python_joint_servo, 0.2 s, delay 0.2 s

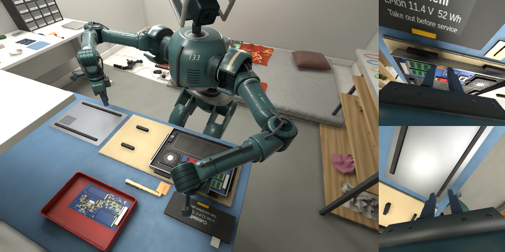R joints 105 58 -96 117 -80 92 -91, 401 -238 92, 1 0 -100, -51 -86 -1, 30. L joints 87 53 -88 82 107 -109 46, 433 317 40, -44 -12 -89, 26 -97 0, 28. Torso joints 245. Base. Camera 688 481 637, -54 -42 -73, -62 78 0
right.servo_j([1.834, 1.018, -1.683, 2.037, -1.404, 1.601, -1.590])
right.gripper.move(0.030)
left.servo_j([1.511, 0.932, -1.528, 1.425, 1.871, -1.899, 0.810])
left.gripper.move(0.028)
torso.move(0.245)
base.move(0.000, 0.000, 0.000)

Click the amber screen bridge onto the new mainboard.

left.servo_j([1.545, 0.932, -1.503, 1.455, 1.861, -1.900, 0.844])
left.gripper.move(0.029)
